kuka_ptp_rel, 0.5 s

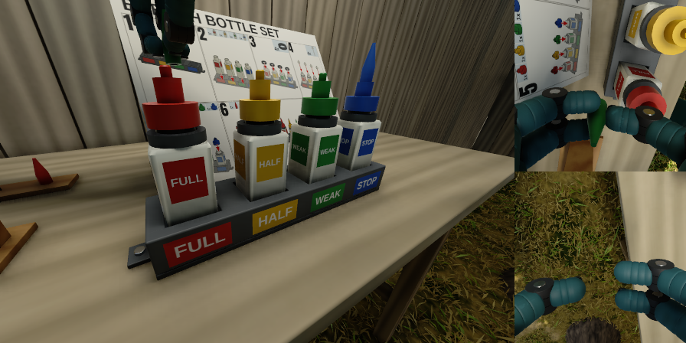R joints 89 107 -44 131 114 -93 32, 359 -319 174, 0 1 -100, 94 34 1, 20, tips 0 -19 129, 12 18 131, -12 18 131. L joints 129 60 -78 119 -68 88 -57, 393 80 173, -2 0 -100, -81 -59 2, 3, tips 0 11 129, 12 -8 130, -12 -9 130. Torso joints 389. Base. Head 0 25. Camera 188 0 147, 91 0 -42, 0 -100 0

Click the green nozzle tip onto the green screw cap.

R: PTP_REL {A1 0.01, A2 -0.05, A3 0.00, A4 -0.03, A5 -0.02, A6 -0.03, A7 0.02}
L: PTP_REL {A1 4.54, A2 -21.12, A3 -0.51, A4 -19.73, A5 0.17, A6 1.15, A7 3.14}
L: GRIP(0.0)
